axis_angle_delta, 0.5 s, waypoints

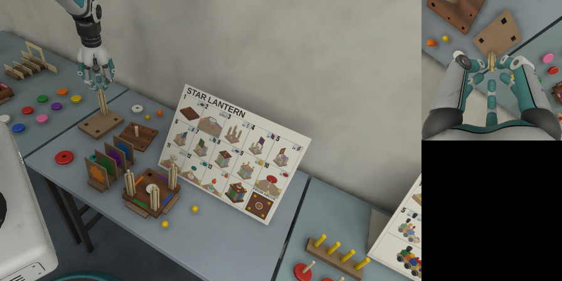R 447 509 171, 0 0 -100, -34 94 0, 34, tips 0 -25 147, 23 -8 147, 14 20 146, -14 20 146, -23 -7 147. Base. Camera 214 -346 755, 50 51 -70, 80 -59 13

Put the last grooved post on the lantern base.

position: 0.4 2.1 -1.2; rotation: 0.91 -0.38 -0.18 0.5; gripper: 3.4; thumb: 0.0 0.0 0.0; index: 0.0 0.0 0.0; middle: 0.0 0.0 0.0; ring: 0.0 0.0 0.1; little: 0.0 0.0 0.0
